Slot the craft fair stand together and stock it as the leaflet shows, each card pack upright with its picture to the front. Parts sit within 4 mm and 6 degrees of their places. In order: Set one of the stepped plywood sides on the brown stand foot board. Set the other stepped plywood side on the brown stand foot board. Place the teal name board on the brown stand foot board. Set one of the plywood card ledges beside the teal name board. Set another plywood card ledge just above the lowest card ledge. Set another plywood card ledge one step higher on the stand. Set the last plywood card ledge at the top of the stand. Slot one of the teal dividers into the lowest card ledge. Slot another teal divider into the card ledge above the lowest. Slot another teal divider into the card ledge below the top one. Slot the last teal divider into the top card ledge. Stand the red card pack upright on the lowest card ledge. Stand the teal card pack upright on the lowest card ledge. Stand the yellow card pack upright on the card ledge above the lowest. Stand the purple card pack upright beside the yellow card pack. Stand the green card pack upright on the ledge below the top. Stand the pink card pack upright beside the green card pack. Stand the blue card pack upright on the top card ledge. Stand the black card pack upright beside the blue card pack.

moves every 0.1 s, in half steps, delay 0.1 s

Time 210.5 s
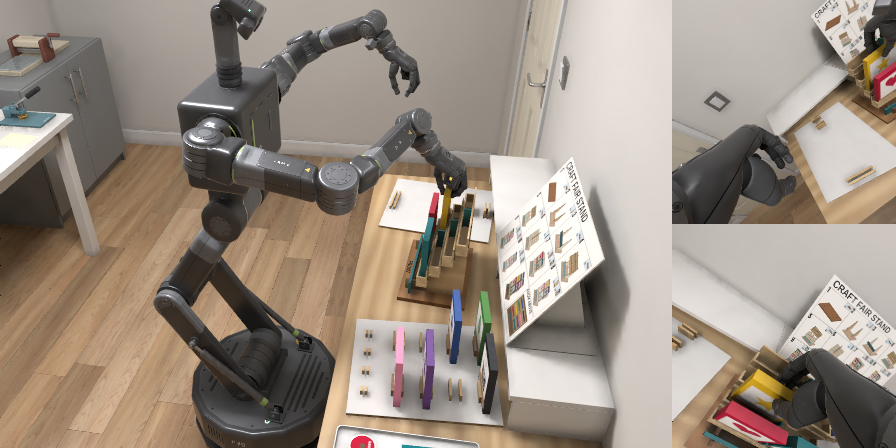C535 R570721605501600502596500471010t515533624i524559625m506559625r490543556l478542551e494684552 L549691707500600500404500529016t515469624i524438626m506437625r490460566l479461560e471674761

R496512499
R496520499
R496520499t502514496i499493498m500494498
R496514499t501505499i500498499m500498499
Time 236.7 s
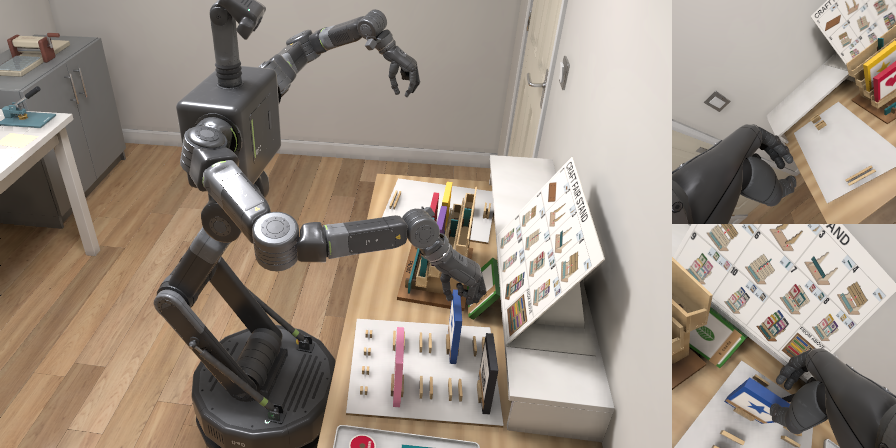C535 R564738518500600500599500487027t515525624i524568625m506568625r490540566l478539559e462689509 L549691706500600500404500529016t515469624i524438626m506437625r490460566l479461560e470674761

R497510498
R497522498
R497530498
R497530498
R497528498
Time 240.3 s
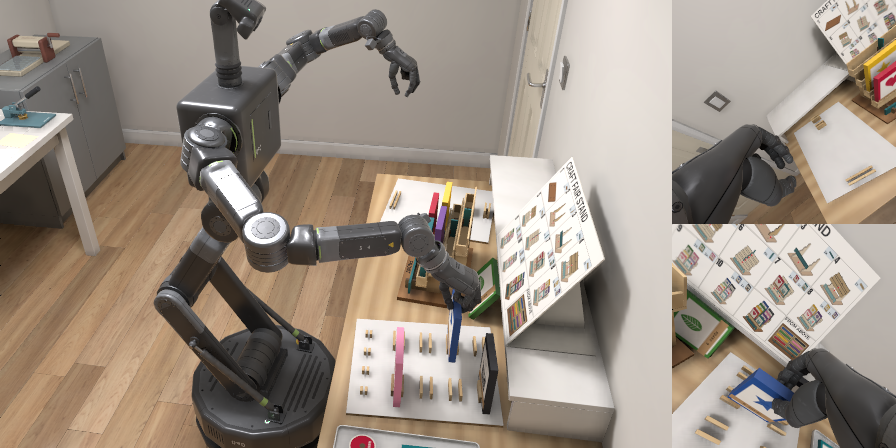C535 R559735506500600500599500487010t515533624i524559625m506559625r490542556l478541551e457687505 L549691707500600499404500529016t515469624i524438626m506437625r490460566l479461560e470674761

R460498396500500497500
R465508409
R472526430
R483540460
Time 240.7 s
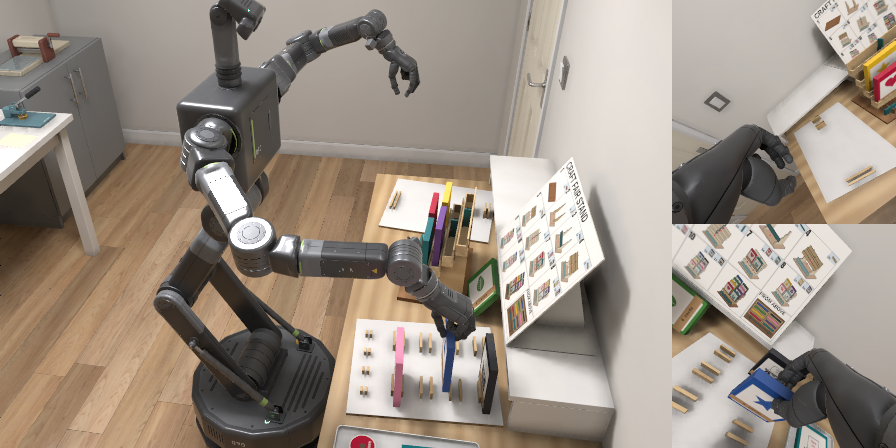C535 R552736485502600500599498487010t515533624i524559625m506559625r490543556l478541551e451688502 L548691706500600500404500529016t515469624i524438626m506437625r490460566l479461560e471674761

R493544482
R498534496
hold
R497502500
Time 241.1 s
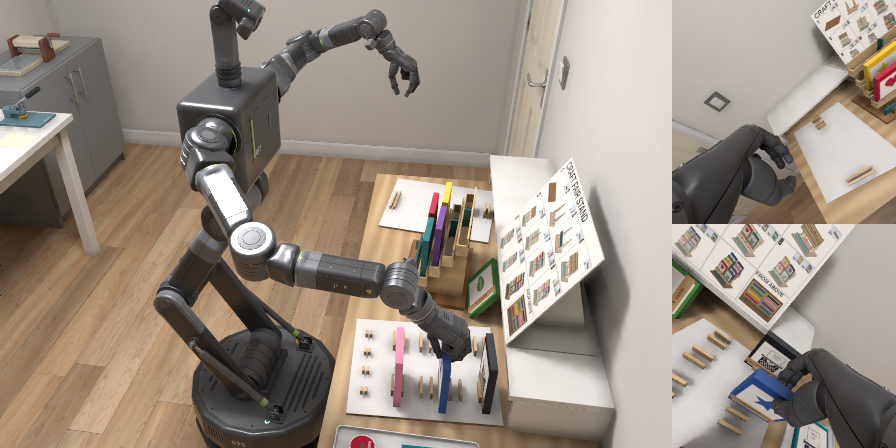C535 R550744480502600500599499487010t515533624i524559625m506559625r490543556l478541551e451691503 L548691706500600500404500529016t515469624i524438626m506437625r490460566l479461560e471674761

hold
hold
R500502500
R500506500500498500500
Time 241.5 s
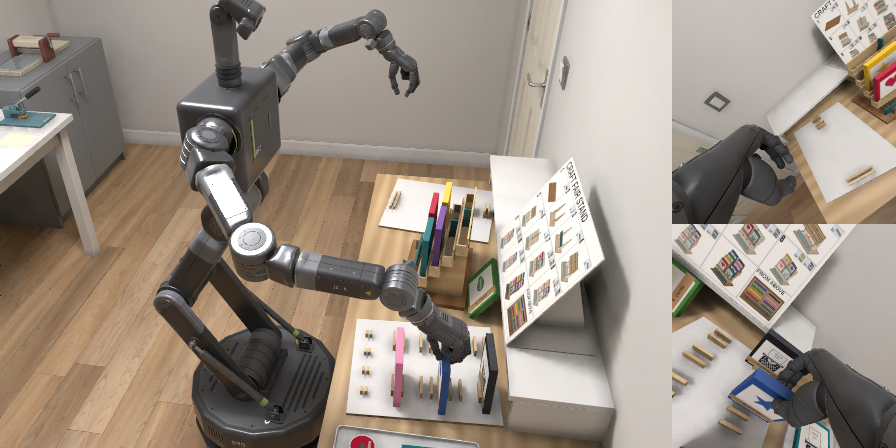C535 R550745480502600500599498487010t515533624i524559625m506559625r490543556l478541551e451691503 L548691706500600500404500529016t515469624i524438626m506437625r490460566l479461560e471674761

R500510500
R499510502499498502500t501514496i499494498m499492497
R499506502t500505499i500498499m500497499
Rt500499500i500501500m500501500
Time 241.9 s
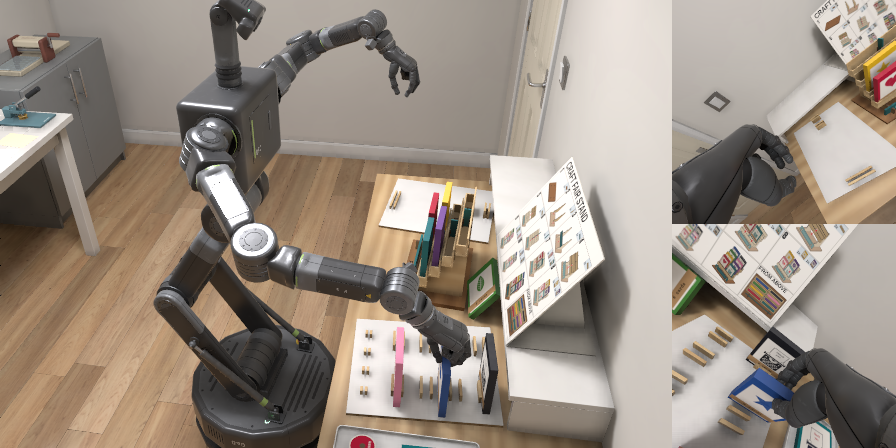C535 R550747480501600500599499488010t515533624i524559625m506559625r490543556l478541551e452692504 L548691706500600500404500529016t515469624i524438626m506437625r490460566l479461560e471674761

Rt500499500i500501500
R498502499t500498500i500502500m500502500
Rt500498500i500503500m500503500
Rt500495500i500506500m500507500r500499501l500499501
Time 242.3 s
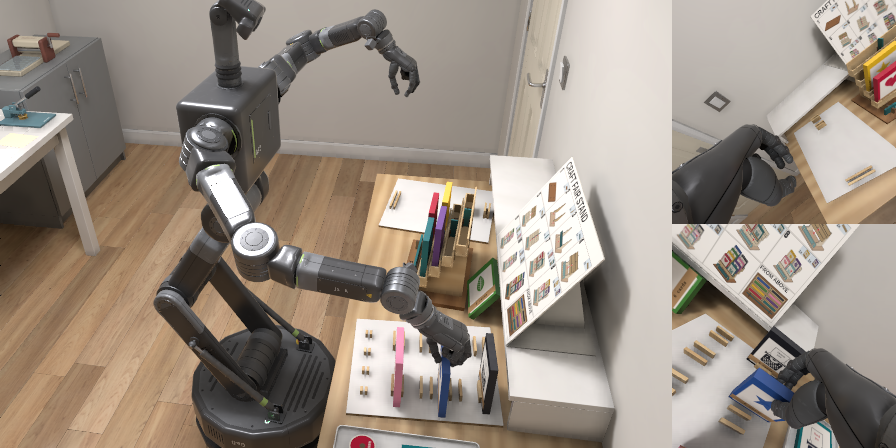C535 R550747480501600500599499488015t515531625i524561625m506561625r490543556l478541551e452692504 L548691706500600500404500529016t515469624i524438626m506437625r490460566l479461560e471674761

Rt500493500i500507500m500508500r500499502l501498503
Rt500495500r500498506l501498505
Rr500499504
Rr500499507
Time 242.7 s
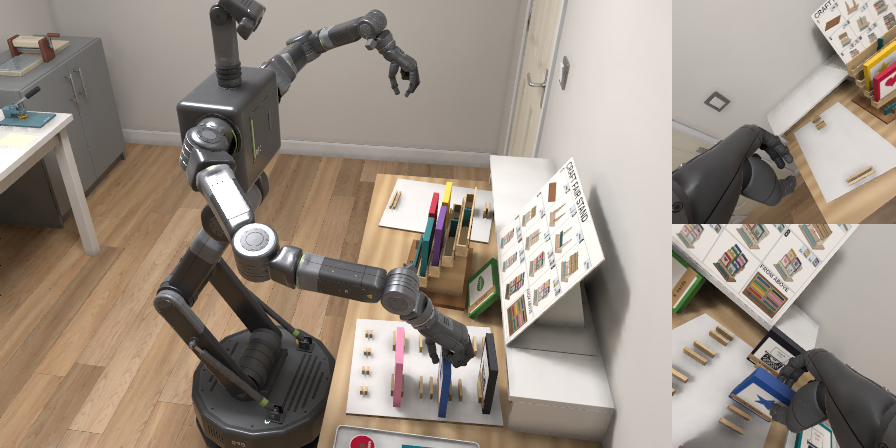C535 R550747480501600500599499488028t515525625i524568625m506568625r490542558l478540554e452692504 L548691706500600500404500529016t515469624i524438626m506437625r490460566l479461560e471674761

Rr500499505l500500502
hold
Rl500500502
Rr500500501
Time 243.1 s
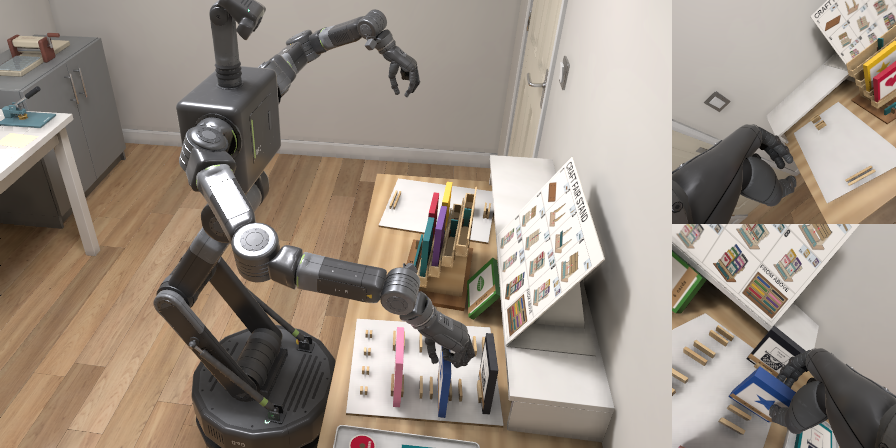C535 R550747480501600500599499488030t515524625i524569625m506569625r490540565l478539557e452692504 L548691706500600500404500529016t515469624i524438626m506437625r490460566l479461560e471674761

Rl501500502
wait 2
R497480500
R497460500
R500440500e497470490
R499436504506502499500
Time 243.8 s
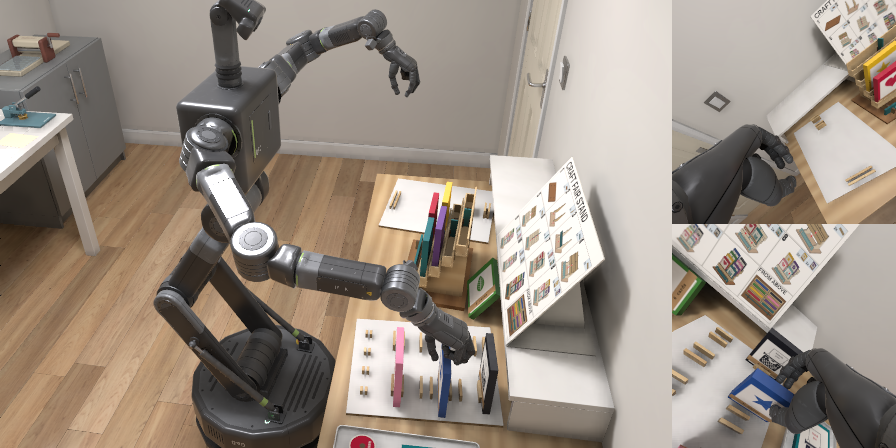C535 R550744480501600500599499488030t515524625i524569625m506569625r490540566l479539559e451691504 L549691706500600500404500529016t515469624i524438626m506437625r490460566l479461560e471674761

R495446514521516498500
R491462526540530497500
R491480533552538497500
R491490536557542497500
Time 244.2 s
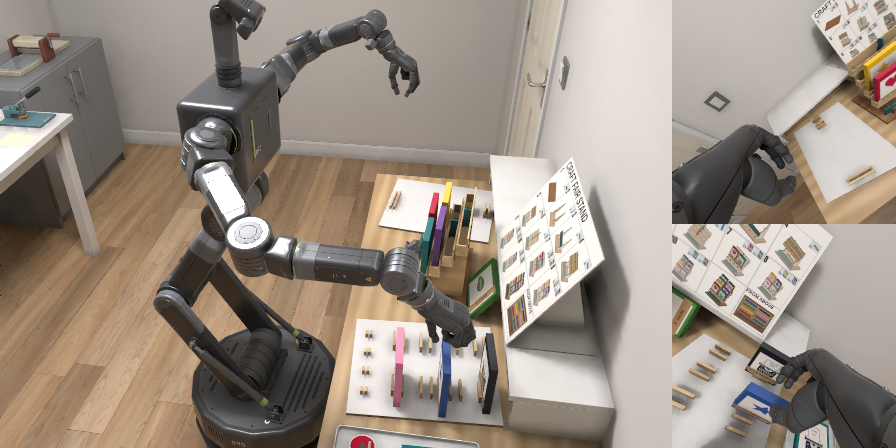C535 R550734483502599512598500478030t515524625i524569625m506569625r490540566l479539559e450687502 L548691706500600500404500529016t515469624i524438626m506437625r490460566l479461560e471674761

R490494537557542497500
R489496539557542497500
R489496539555542496500
R487498540555544496500e458512489
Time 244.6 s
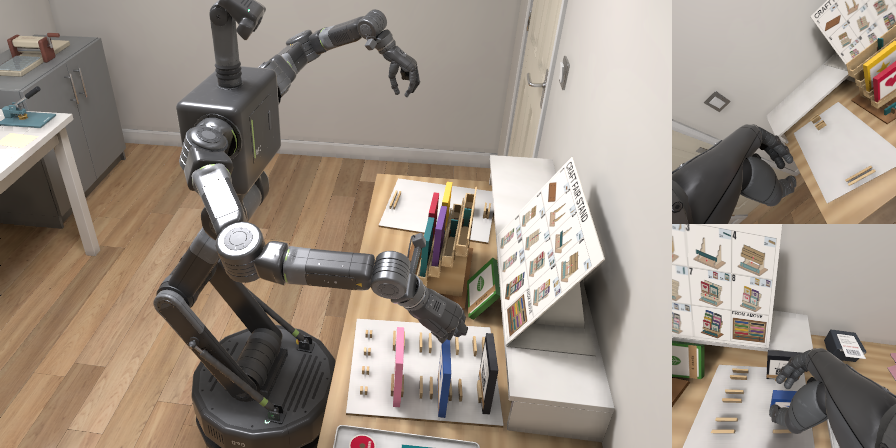C535 R548732491513587547588512454030t515524625i524569625m506569625r490540566l479539559e445689500 L548691706500600500404500529016t515469624i524438626m506437625r490460566l479461560e471674761

R486498542558544496500e454508488
R487498540555542496500
R488500536550536497500
R490498530540528497500
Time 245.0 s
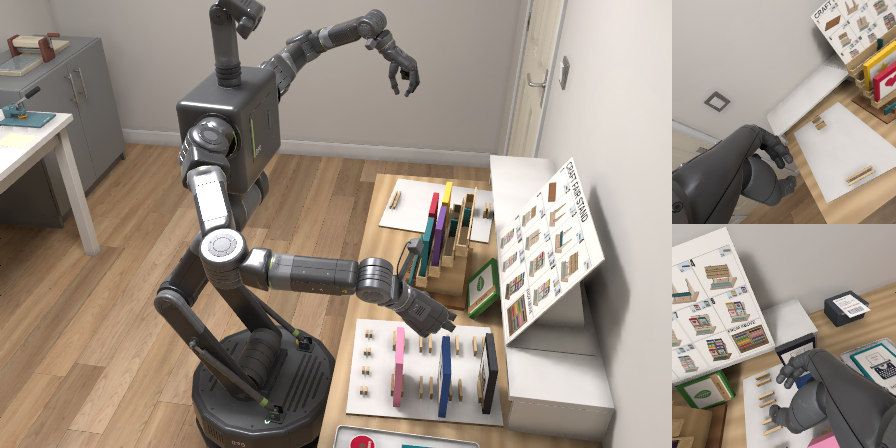C535 R547731500532564569572531438030t515524625i524569625m506569625r490540566l479539559e436691498 L548691706500600500404500529016t515469624i524438626m506437625r490460566l479461560e470673761

R495498516524516498500
hold
R500498500
hold
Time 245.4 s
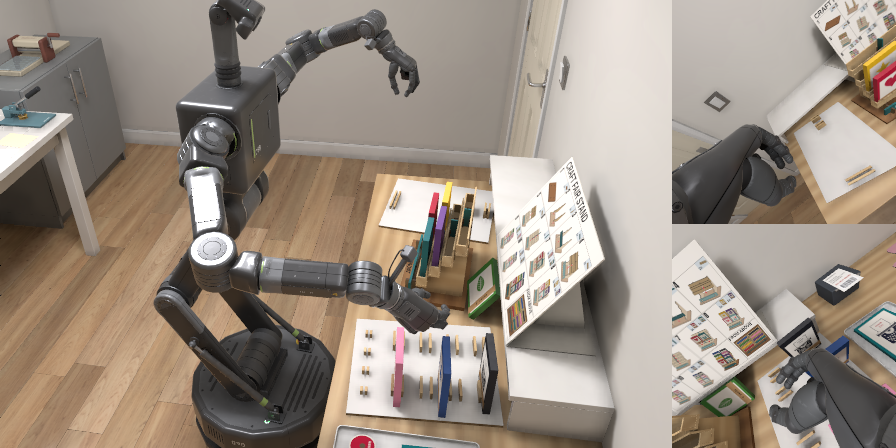C535 R546730505543550575564543436030t515524625i524569625m506569625r490540566l479539559e432693497 L548691706500600500404500529016t515469624i524438626m506437625r490460566l479461560e470673761

hold
B500500505
B500500518
B500500537
B500500553
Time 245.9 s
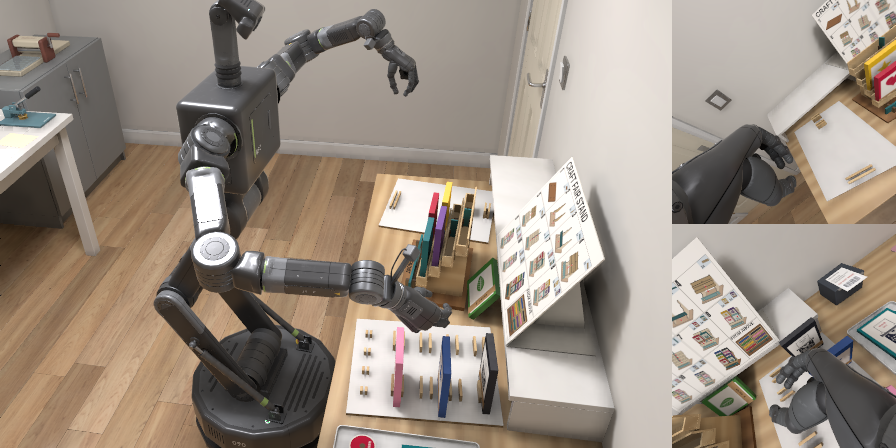C535 R548730507541550576565543437030t515524625i524569625m506569625r490540566l479539559e434693497 L547691708500600500404500527016t515469624i524438626m506437625r490460566l479461560e468673762

B500500561
B500500560
B500500550
B500500536
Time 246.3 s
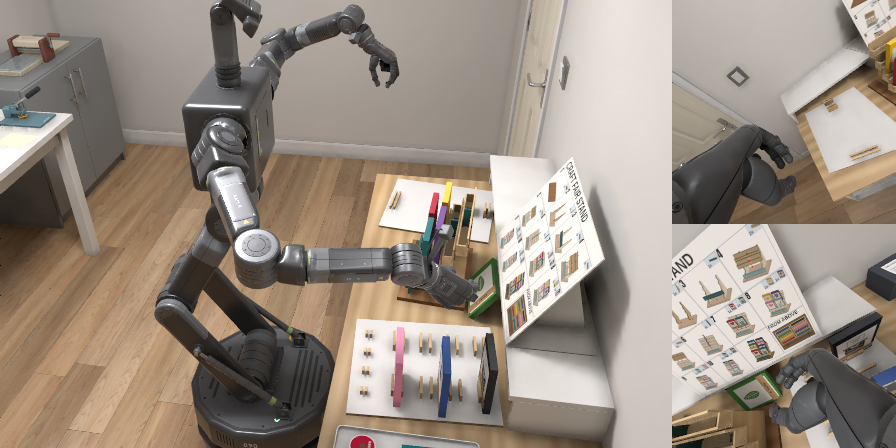C535 R566730527528550582574543448030t515524625i524569625m506569625r490540566l479539559e455693500 L533691726500600500401500511016t515469624i524438626m506437625r490460566l479461560e446673766

B500500517
hold
hold
hold
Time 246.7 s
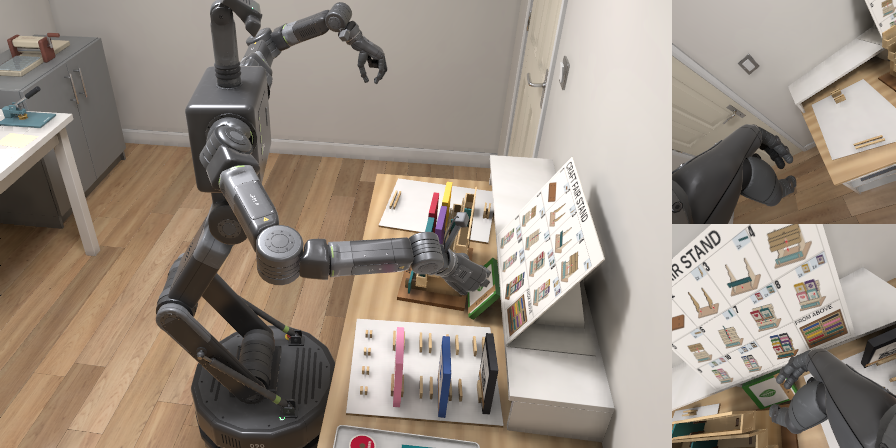C535 R573730537523550583577543453030t515524625i524569625m506569625r490540566l479539559e464693502 L526691733500600500400500505016t515469624i524438626m506437625r490460566l479461560e437674767

hold
R497524500
R497548500500502497500
R497566500
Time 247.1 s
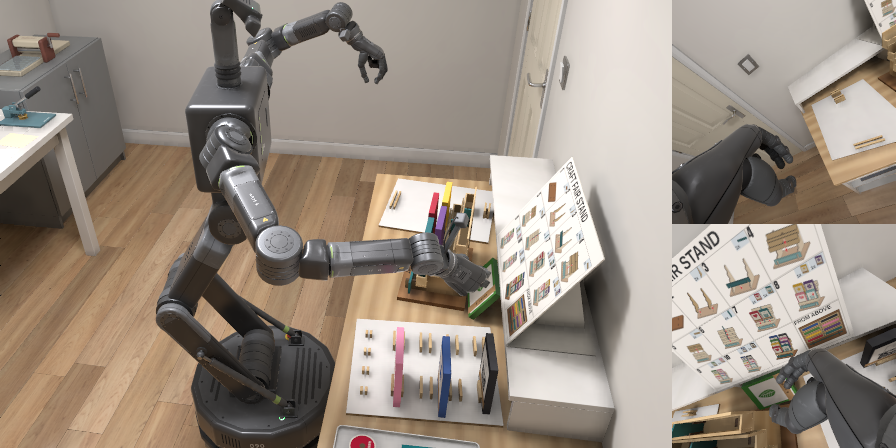C535 R573731536523550583577542453030t515524625i524569625m506569625r490540566l479539559e464693502 L526691733500600500400500505016t515469624i524438626m506437625r490460566l479461560e437673767

R500564500
R500562500501502498500
R498558499
R497554500
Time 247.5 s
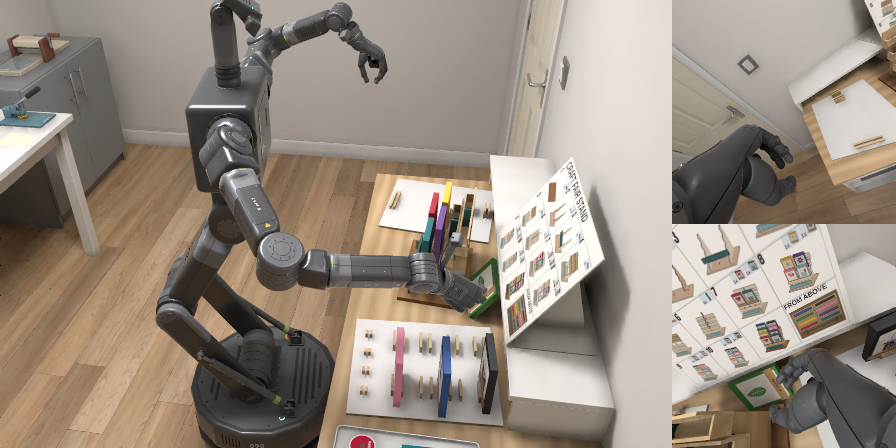C535 R572744536524550583577542452030t515524625i524569625m506569625r490540566l479539559e464699504 L526691733500600500400500505016t515469624i524438626m506437625r490460566l479461560e437673767

R498554499
R500552500
R500548500
R500528500
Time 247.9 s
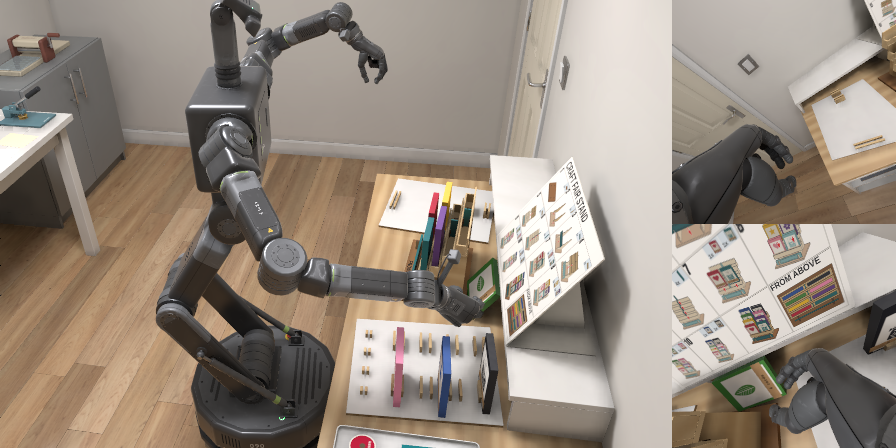C535 R572755536525550583577541452030t515524625i524569625m506569625r490540566l479539559e464704507 L526691733500600500400500505016t515469624i524438626m506437625r490460566l479461560e437673767

R500510500
hold
hold
R498498499
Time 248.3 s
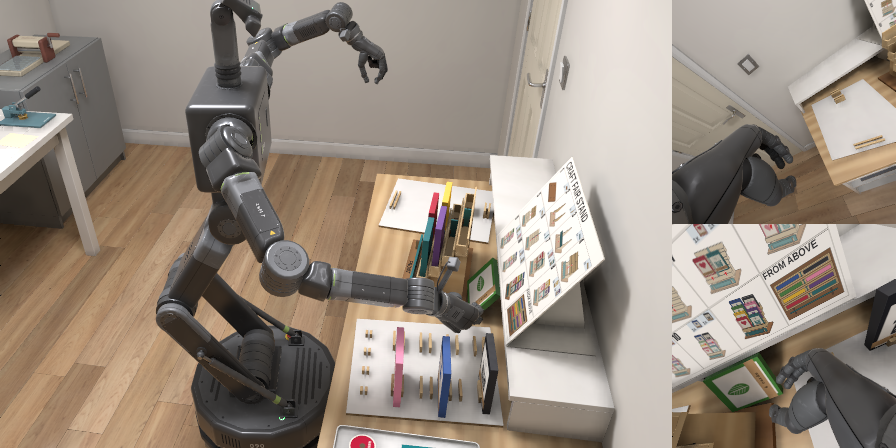C535 R572759537525550583577541452030t515524625i524569625m506569625r490540566l479539559e465706508 L526691733500600500400500505016t515469624i524438626m506437625r490460566l479461560e437673767

R501500498
R510506500499500502500
R523512502
R530516503499500502500
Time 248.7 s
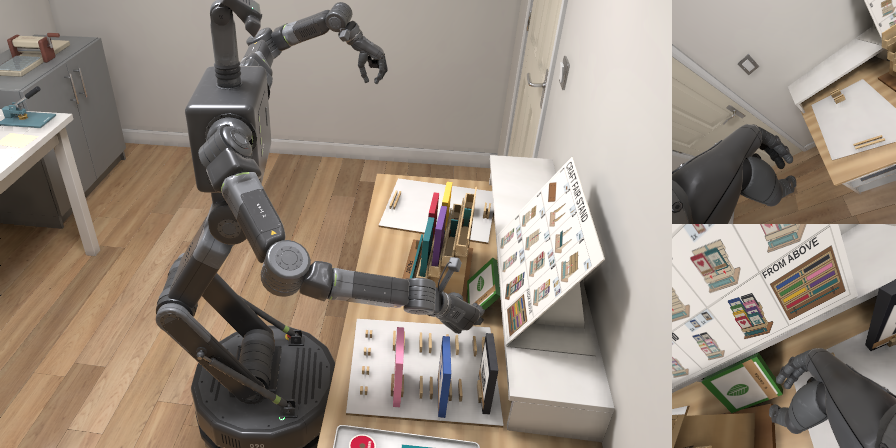C535 R573760537525550583577542452030t515524625i524569625m506569625r490540566l479539559e466707509 L526691733500600500400500505016t515469624i524438626m506437625r490460566l479461560e437673767

R532518504499500502500
R530520503
R530520503499502502500
R528518503
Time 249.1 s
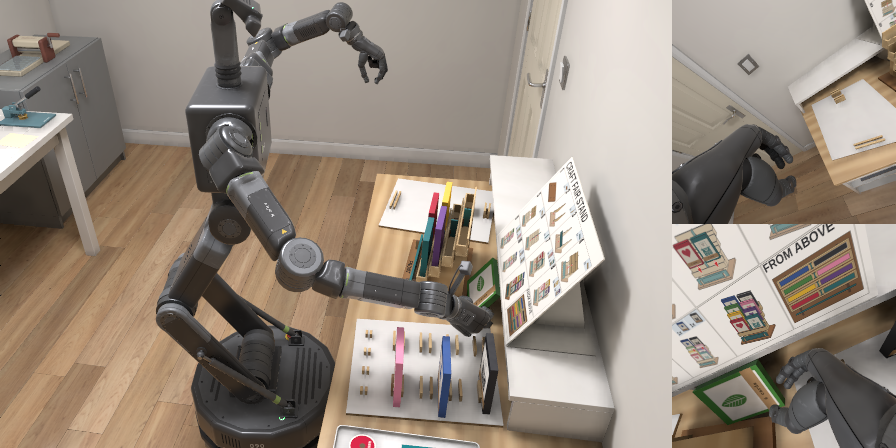C535 R580764537524551583577542452030t515524625i524569625m506569625r490540566l479539559e472709515 L526691733500600500400500505016t515469624i524438626m506437625r490460566l479461560e437673767

R526514505
R520512507
R514510508
R508504506
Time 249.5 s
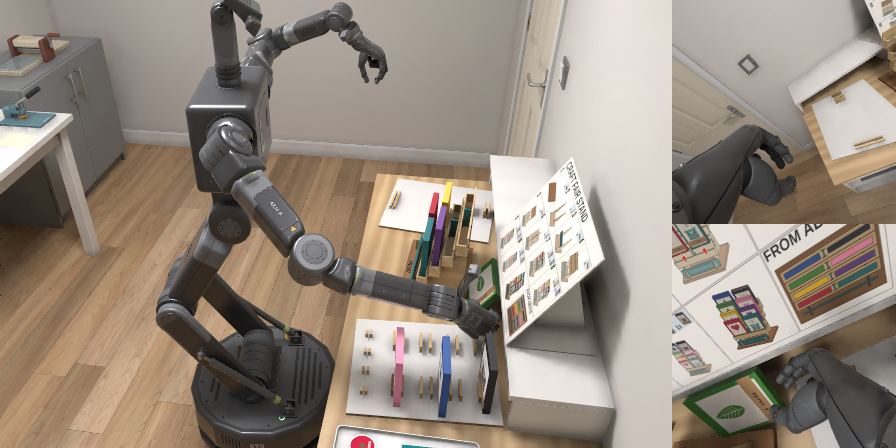C535 R585768539524551583576542451030t515524625i524569625m506569625r490540566l479539559e479711521 L526691733500600500400500505016t515469624i524438626m506437625r490460566l479461560e437673767

hold
hold
hold
R500500507
R501502518
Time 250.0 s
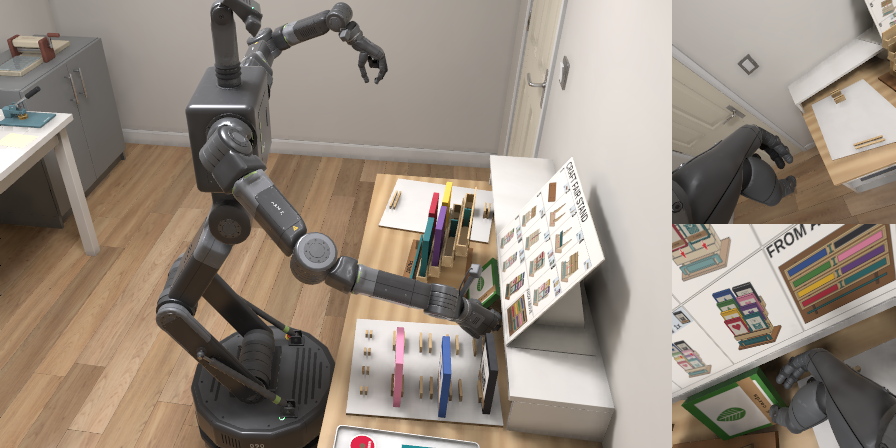C535 R585768539525551582576542451030t515524625i524569625m506569625r490540566l479539559e480711523 L526691733500600500400500505016t515469624i524438626m506437625r490460566l479461560e437673767

R501504526
R501502526e501496498
R501502526
R502500521
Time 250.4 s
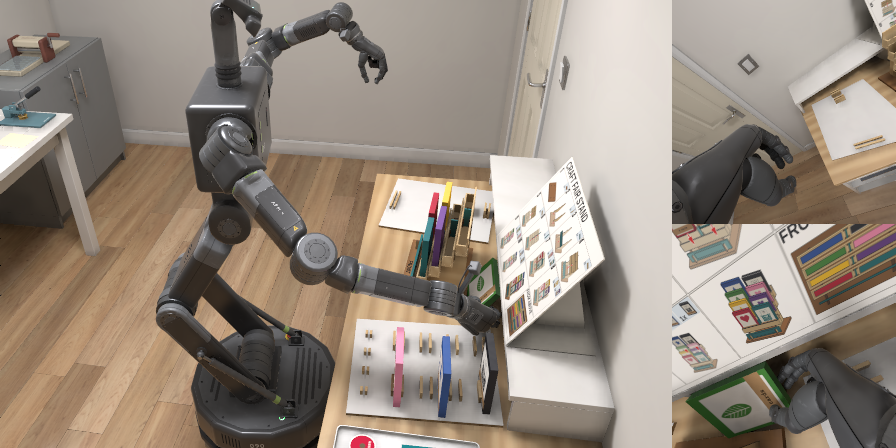C535 R586769544524551582576542451030t515524625i524569625m506569625r490540566l479539559e480712523 L526691733500600500400500505016t515469624i524438626m506437625r490460566l479461560e437673767

R501502516
hold
hold
Rt500505500i500498500m500497500
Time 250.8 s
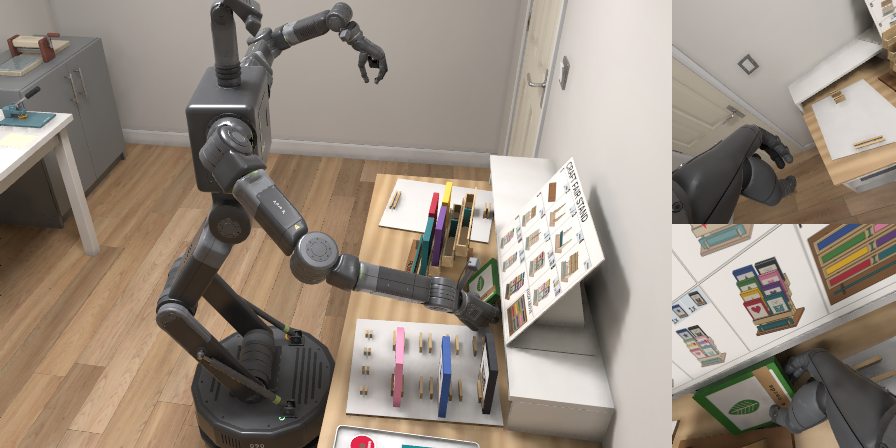C535 R586769547524551582576542451030t515524625i524569625m506569625r490540566l479539559e480711523 L526691733500600500400500505016t515469624i524438626m506437625r490460566l479461560e437673767

Rt500507500i500495500m500495500
Rm500495500
Rt500506500i500495500m500495500
Rt500506500i500495500m500495500
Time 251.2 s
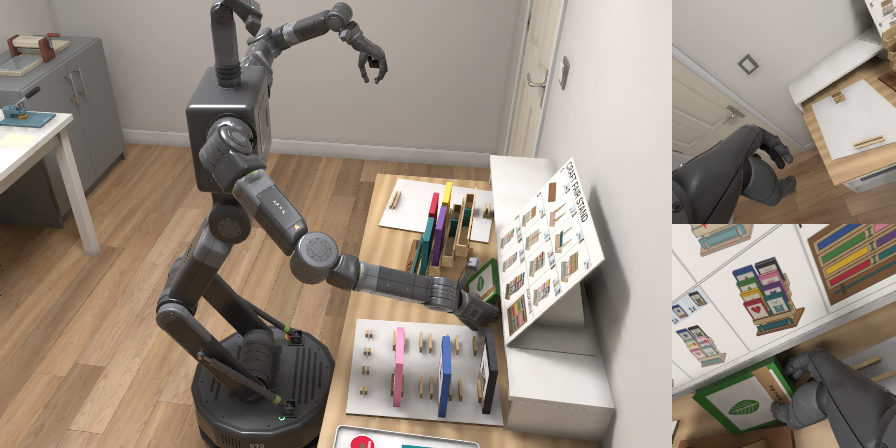C535 R586769547525551582576542451020t515530625i524565625m506565625r490540566l479539559e480711523 L526691733500600500400500505016t515469624i524438626m506437625r490460566l479461560e437673767

Rt500501499i500495500m500495500
Ri500495500m500499499
Rt500509497i499498499m500497498
Rt502520494i498495498m499494497r500500497l500500498
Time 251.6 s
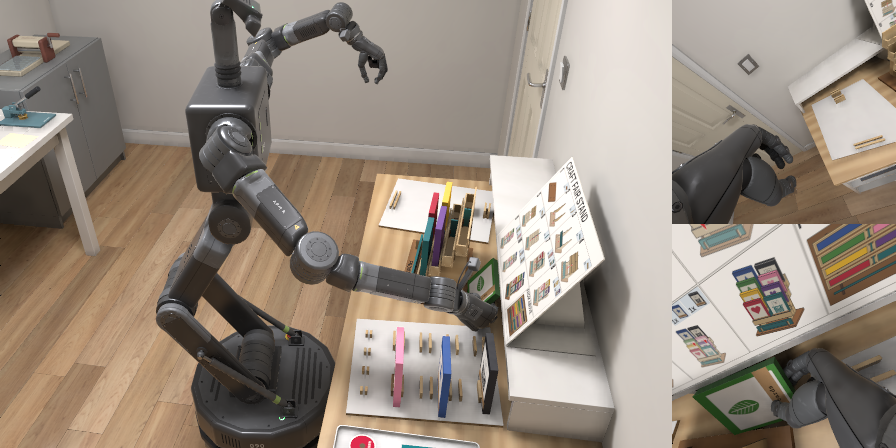C535 R586769547525551582576542451015t515530625i524560626m507562626r490540566l479539559e480711523 L526691733500600500400500505016t515469624i524438626m506437625r490460566l479461560e437673767

Rt503528490i498491496m499489495
Rt503528490i498489496m499488495r500500497l501500497
Ri498488496m499487495r500500497l501501497
Rt504525490r500500497
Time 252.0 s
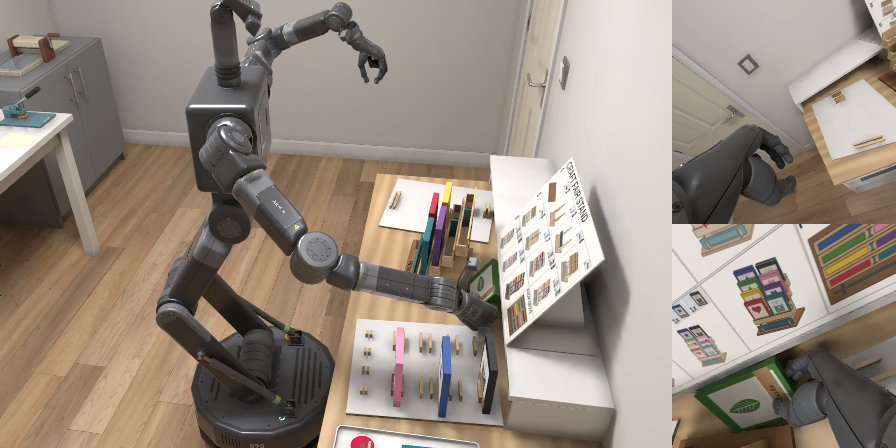C535 R586769547524551582576542451011t514534624i524560625m506562625r490540563l479539557e480711523 L526691733500600500400500505016t515469624i524438626m506437625r490460566l479461560e437673767

Rm500487494r500500497l500500498
Ri498488495m500487494r500500497l500500498
hold
R497498498498500496500r500501497l500501498
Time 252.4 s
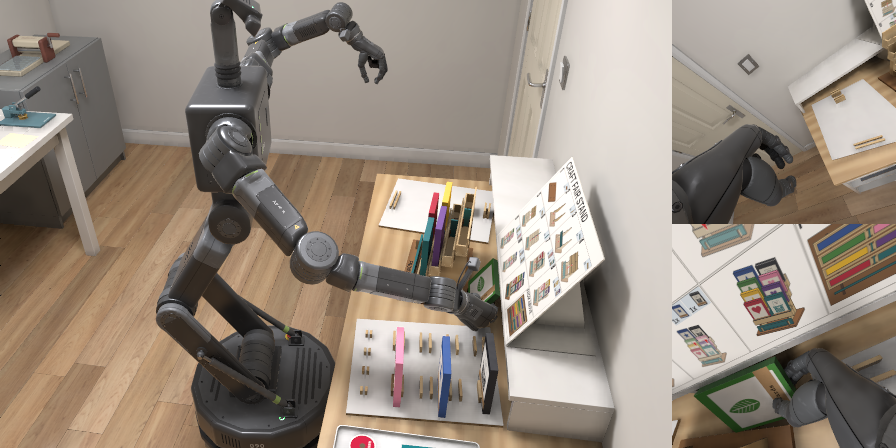C535 R586769547524551582576542451011t515534624i523560625m507562625r490540560l479540554e480711523 L526691733500600500400500505016t515469624i524438626m506437625r490460566l479461560e437673767

R491494498497500488500
R488492499496500482500
R487488500495500479500t503525490r500501499l500501499
R487488500497500478500
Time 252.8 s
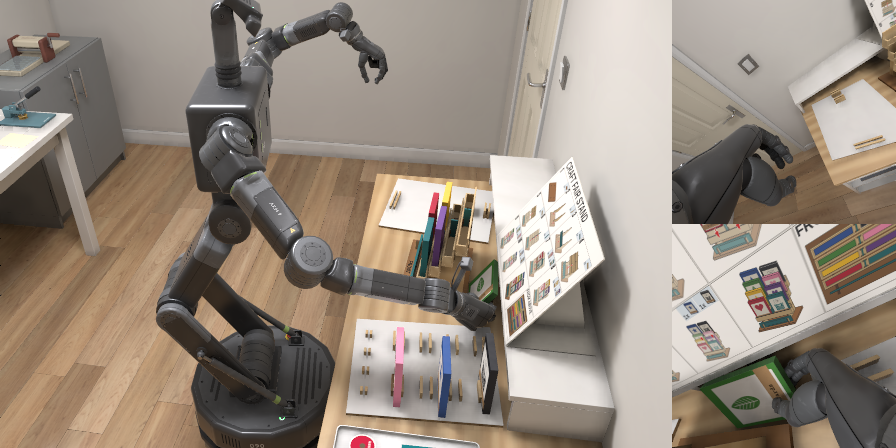C535 R585768547528551581580535451011t516534624i523561625m506561625r490541557l478541552e477713521 L526691733500600500400500505016t515469624i524438626m506437625r490460566l479461560e437673767

R486490502497500478500
R487490500497500478500t501526490m499490496r499501499
R487490500497500478500
R487484500498500479500
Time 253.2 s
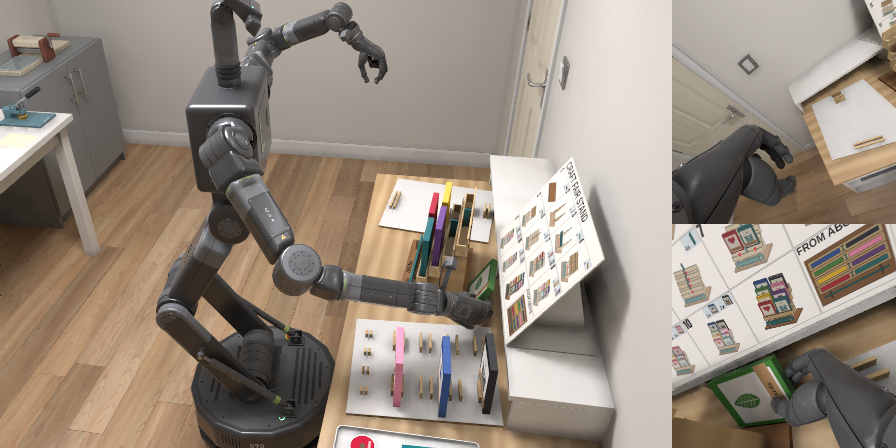C535 R583767547535548580584521450011t517534625i523561625m506559624r490542556l478542551e471716518 L526691733500600500400500505016t515469624i524438626m506437625r490460566l479461560e437673767

R489474502497500480500
R493462502498500483500
R495456504498500486500t500526489m500492497r500501499
R496452505500500487500
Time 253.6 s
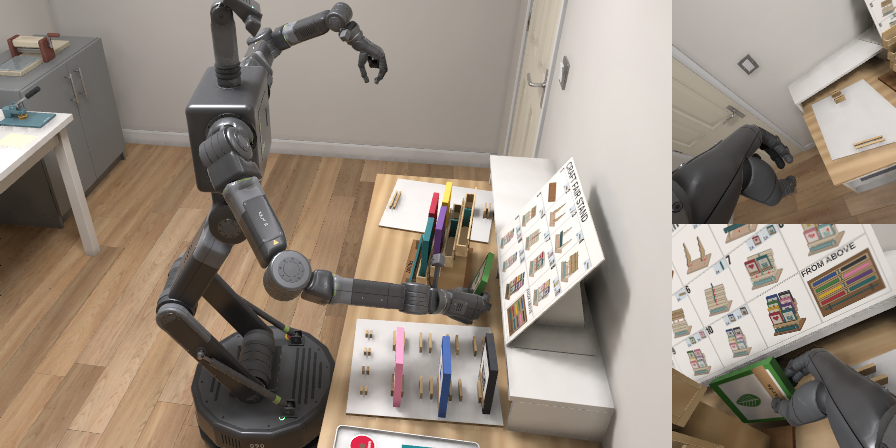C535 R581761547541545579586510450011t516534625i523561625m505559624r489542556l478542551e465719517 L526691733500600500400500505016t515469624i524438626m506437625r490460566l479461560e437673767

R499450504500500487500
R499448502498500489500
R498444499498500489500
R499436494m500490496e495458469
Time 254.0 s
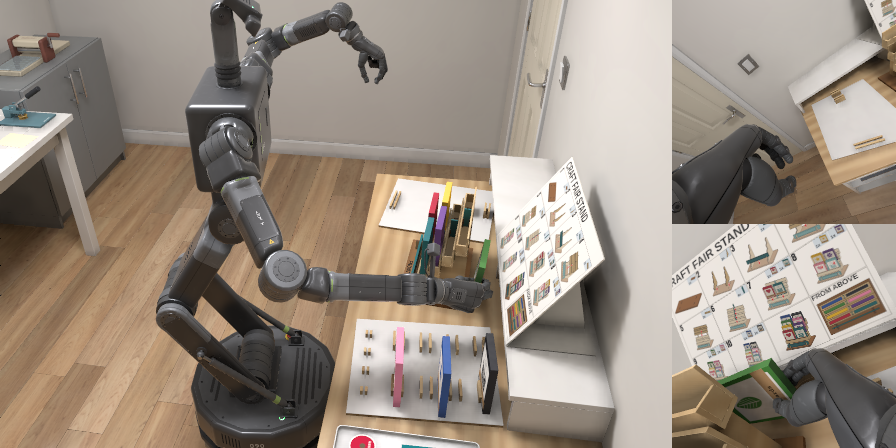C535 R581752548545543578586502449011t514535624i523560625m506561625r490543556l478542551e463716513 L526691733500600500400500505016t515469624i524438626m506437625r490460566l479461560e437673767

R500430490e501444466
R501424486e502436464
R499424484e500442470
R499424484e496450475
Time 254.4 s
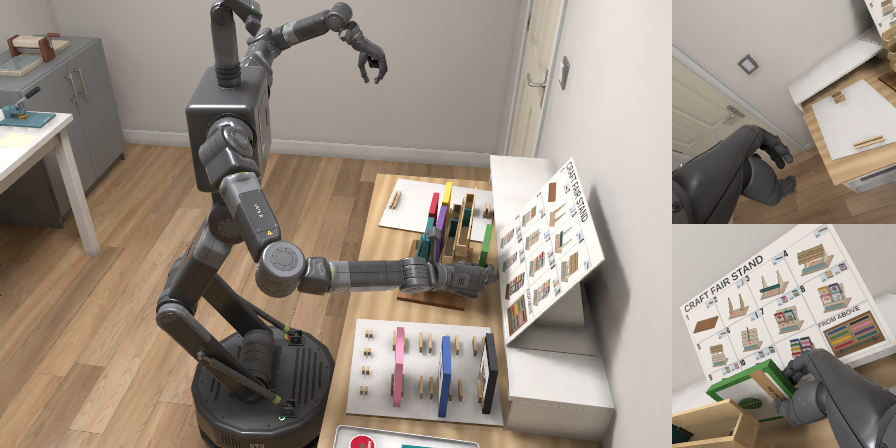C535 R581738546546542578586500449010t514535624i523560625m506561625r490543556l478542551e463706507 L526691733500600500400500505016t515469624i524438626m506437625r490460566l479461560e437673767

R500422483e495454479
R501426486e498460483
R500434487e497468488
R499452492e494478491
